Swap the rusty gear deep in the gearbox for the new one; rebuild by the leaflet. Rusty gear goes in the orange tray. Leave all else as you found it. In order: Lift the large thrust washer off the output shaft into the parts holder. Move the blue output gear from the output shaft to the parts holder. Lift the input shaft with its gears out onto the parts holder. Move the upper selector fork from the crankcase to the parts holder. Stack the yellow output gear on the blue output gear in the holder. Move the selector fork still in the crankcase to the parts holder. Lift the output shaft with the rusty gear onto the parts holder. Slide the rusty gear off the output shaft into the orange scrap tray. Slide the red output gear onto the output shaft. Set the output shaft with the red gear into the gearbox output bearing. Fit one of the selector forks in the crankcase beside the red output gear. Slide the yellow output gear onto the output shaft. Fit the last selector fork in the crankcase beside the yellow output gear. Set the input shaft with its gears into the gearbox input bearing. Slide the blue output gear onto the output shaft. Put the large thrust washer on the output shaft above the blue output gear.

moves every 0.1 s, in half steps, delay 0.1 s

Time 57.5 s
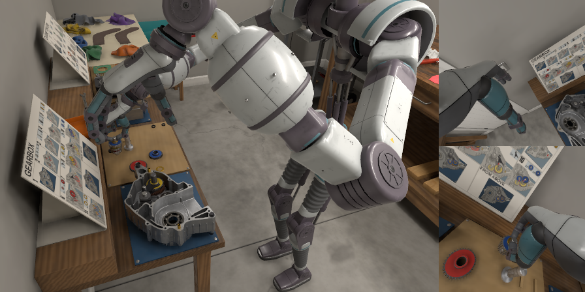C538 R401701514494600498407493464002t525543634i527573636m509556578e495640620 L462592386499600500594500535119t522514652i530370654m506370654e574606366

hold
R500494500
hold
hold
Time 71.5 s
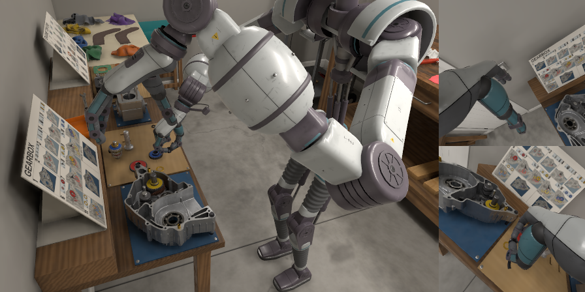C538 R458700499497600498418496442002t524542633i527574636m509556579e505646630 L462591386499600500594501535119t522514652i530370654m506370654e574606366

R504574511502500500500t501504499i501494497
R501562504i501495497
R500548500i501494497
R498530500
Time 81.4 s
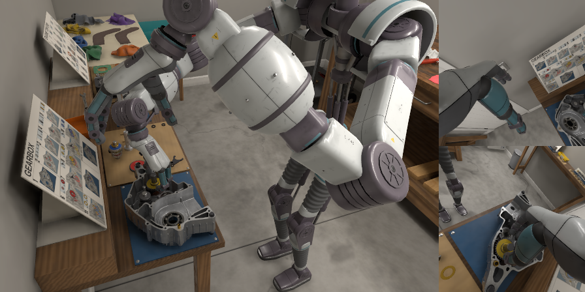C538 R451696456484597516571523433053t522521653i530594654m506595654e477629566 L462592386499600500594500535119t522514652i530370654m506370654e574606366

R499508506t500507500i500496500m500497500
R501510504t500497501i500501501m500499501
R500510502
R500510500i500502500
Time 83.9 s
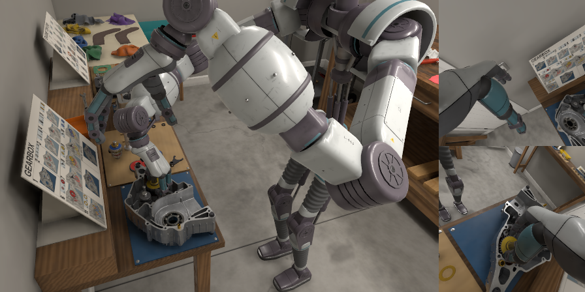C538 R451703458484597516571523433042t521525654i530588655m506587655e478632566 L462592386499600500594500535119t522514652i530370654m506370654e574606366

Rt501510498i500495499m500497499
Rt502522495i500488497m500494497
Rt503531491i500482495m500491496
hold
Rt503531491i499482495m500490497
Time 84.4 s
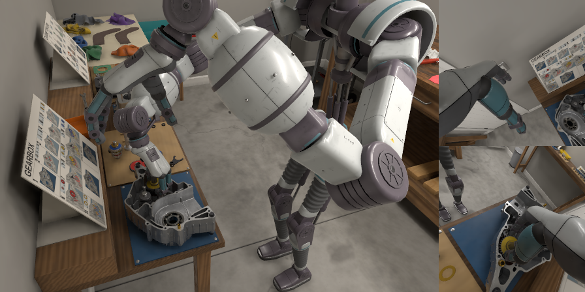C538 R451703458484597516571523433039t521527653i531586654m506586654e478632566 L462592386499600500594500535119t522514652i530370654m506370654e574606366

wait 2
R500500500
R500498500
R500496500
R500494500
R500492500
R500488500
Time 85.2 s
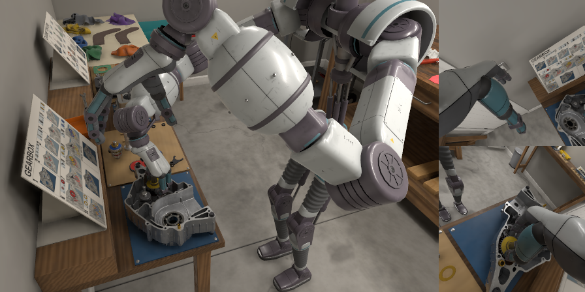C538 R451702458484597516571522433039t521527653i530586654m505586654e478631567 L462592386499600500594500535119t522514652i530370654m506370654e574606366

R500480500
R500472500
R500466498
R500462498
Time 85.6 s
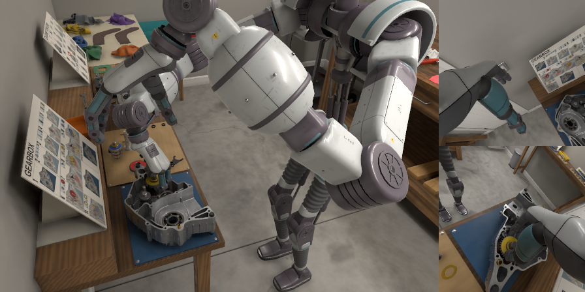C538 R451697458484597516570522433039t521527653i530586654m505586654e477630567 L462592386499600500594500535119t522514652i530370654m506370654e574606366

R500462500
R500462500
R500462500
R499462504
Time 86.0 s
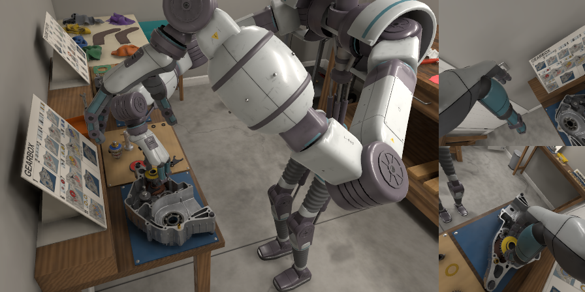C538 R451690458484597515571522433039t521527653i530586654m505586654e476627568 L462592386499600500594500535119t522514652i530370654m506370654e574606366

R494472531e492484531
R491488563e495488560
R483502593
R481510604
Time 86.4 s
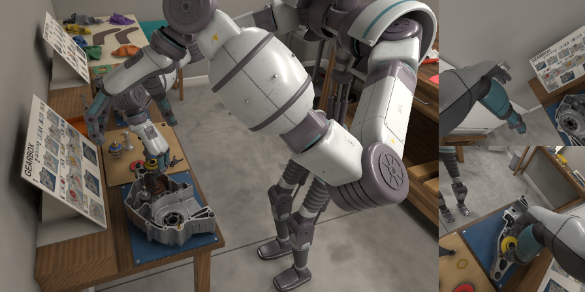C538 R449686469483597515571523433039t521527653i530586654m505586654e475624579 L462592386499600501594500535119t522514652i530370654m506370654e574606366

R480512608
R481514606
R481514606e517492588
R481514604e517490584
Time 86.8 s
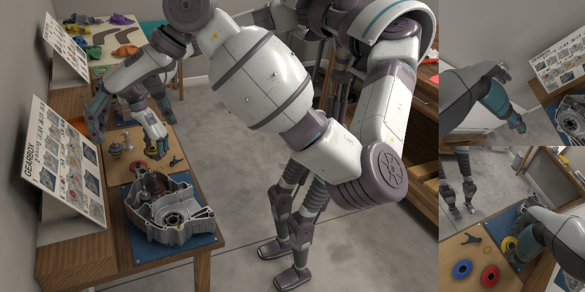C538 R445689491484597515571522433039t521527653i530586654m505586654e478625598 L462592386499600500594500535119t522514652i530370654m506370654e574606366

R481514602e520490581
R484524599t505531491m501490497e524496571
R485534581e522502557
R487542561e520508538
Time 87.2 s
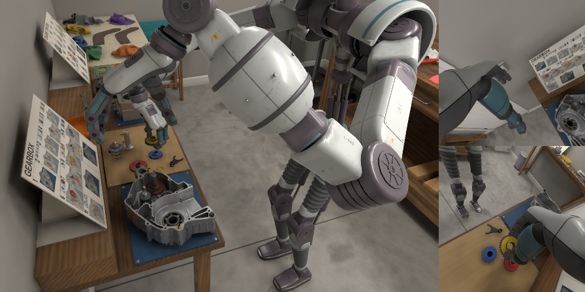C538 R442693510484598515571522433039t521527653i530586654m506586654e482624611 L462592386499600500594500535119t522514652i530370654m506370654e574606366

R493558539e515516519
R494560523e513518508
R498554510e508518499
R501544504
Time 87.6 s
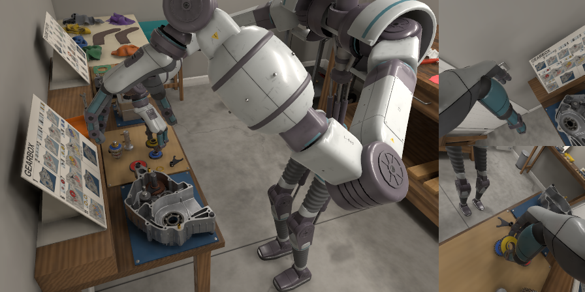C538 R441706518484598515571522433039t522527653i530586654m506586654e485628616 L462592386499600500594500535119t522514652i530370654m506370654e574606366

R502522500
hold
hold
hold
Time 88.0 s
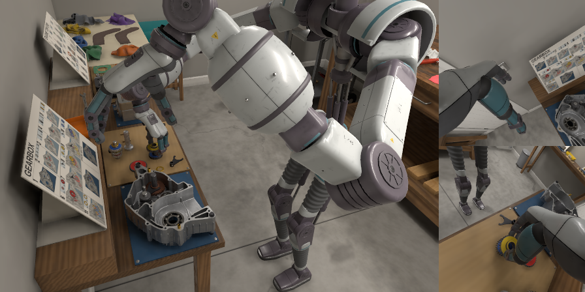C538 R441709518484598515571522433039t522527653i530586654m506586654e486629615 L462591386499600500594501535119t522514652i530370654m506370654e574606366

R500500500
R500504500502500502500
R502508500506500503500
R504510501
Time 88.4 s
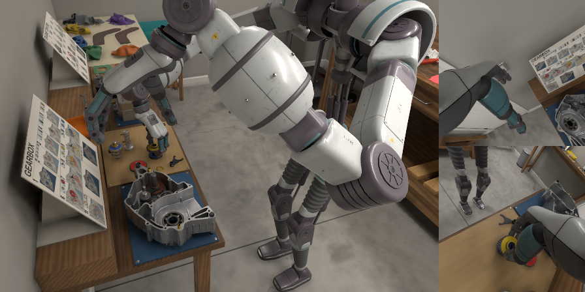C538 R441710518483597516570523433039t522527653i530586654m506586654e486629615 L462592386499600500594500535119t522514652i530370654m506370654e574606366

R502508498
R500508500
R500508500
R500508500
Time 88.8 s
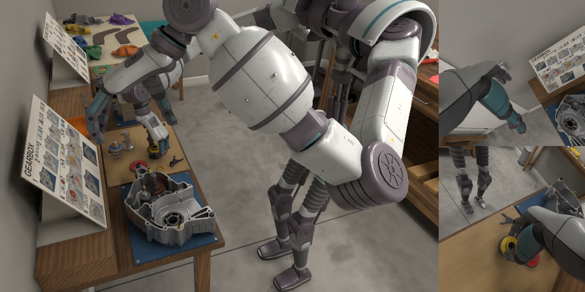C538 R441712518483597518570525433039t522527653i530586654m506586654e486630614 L462592386499600500594500535119t522514652i530370654m506370654e574606366

R502508498
R502508498
R500508498
R500508500
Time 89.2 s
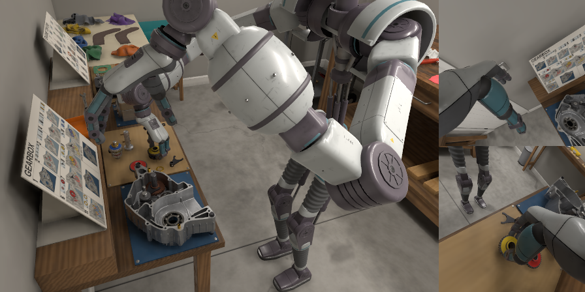C538 R441714518483597518570525433039t522527653i530586654m506586654e486631614 L462592386499600500594500535119t522514652i530370654m506370654e574606366

R500508500
R500498500
hold
hold
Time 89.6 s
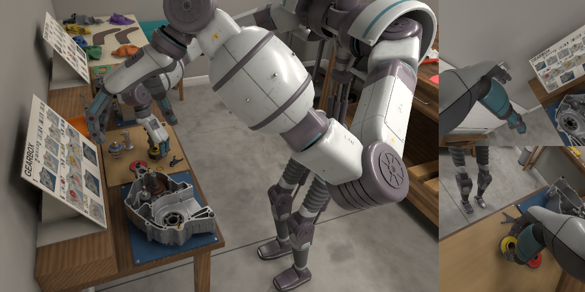C538 R441714518483597518570525433039t522527653i530586654m506586654e486631614 L462592386499600500594500535119t522514652i530370654m506370654e574606366

hold
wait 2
R500500500t502519496i500489498m500494499
Rt500503500i500498500m500499500
Rt500499500i500501500m500501500
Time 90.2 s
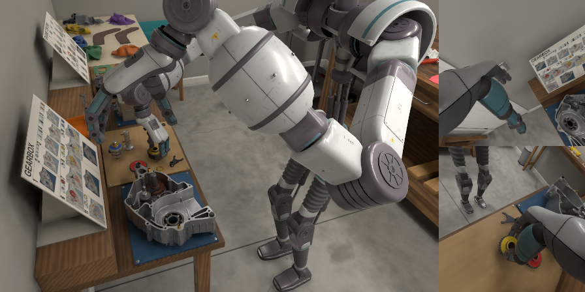C538 R441714518483597518570525433039t522527653i530587654m506586655e486631614 L462592386499600500594500535119t522514652i530370654m506370654e574606366

hold
Rt500499500i500501500m500501500
Ri500501500m500501500
Rt500496500i500504500m500504500
Rt500494499i500507500m500506500
Rt500495499
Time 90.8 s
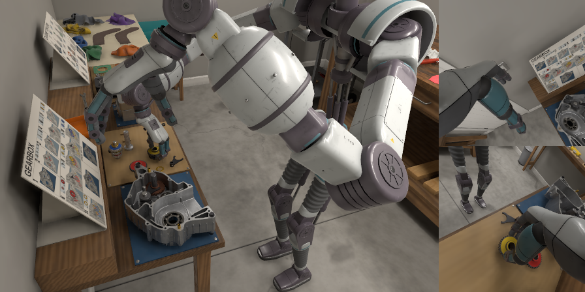C538 R441714518483597518570525433047t521522654i530591654m506590654e486631614 L462592386499600500594500535119t522514652i530370654m506370654e574606366

Rt500499500i500502500m500503500
R500496500t500502500
R500486500
R500470500t500502500
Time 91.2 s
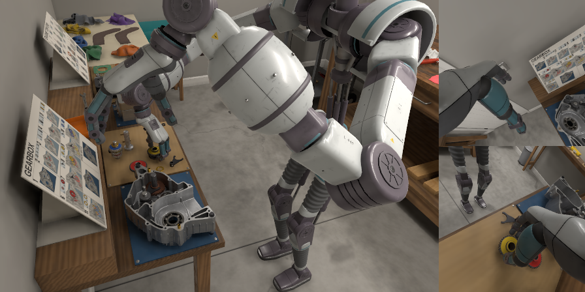C538 R441714518483597518570525433053t521520653i530594654m506594654e486631614 L462592386499600500594500535119t522514652i530370654m506370654e574606366

R500454500
R500450500
R502460500
R500474502
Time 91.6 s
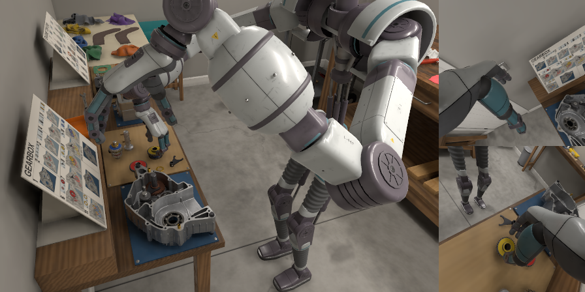C538 R441706518482597518570525433052t522522653i530594654m506594654e485628616 L462592386499600500594500535119t522514652i530370654m506370654e574606366

R500488502
hold
R500500498
hold
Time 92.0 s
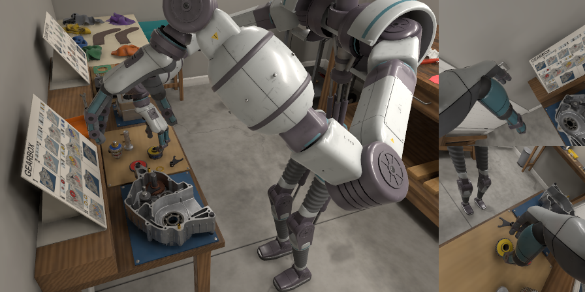C538 R441702518483597518570525433052t522522653i530594654m506594654e485627616 L462592386499600500594500535119t522514652i530370654m506370654e574606366

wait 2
Rt500498500i499504501m500497499
Rt500488502i497514503m500481488
Rt500476501i494526501m501469469
Rt500470498i493527497m502467452
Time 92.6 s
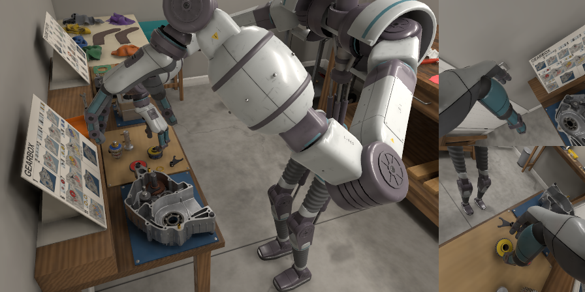C538 R441702518483597518570525433058t521514655i528606657m505580646e485627616 L462592386499600500594500535119t522514652i530370654m506370654e574606366

Rt500477497i495518496m503483456
Rm501494474
Ri499503499m500499490
Rm500499496
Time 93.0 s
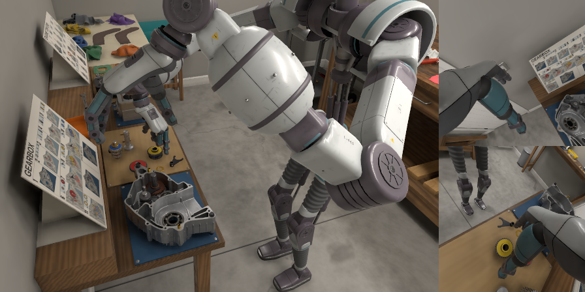C538 R441702518483597518570525433085t521486652i522629653m508555596e485627616 L462592386499600500594500535119t522514652i530370654m506370654e574606366

Rt500501500i500499500
R500486500t500504501i500496501
R500470500t500507501i500493501
R499446494t500509501i500491501
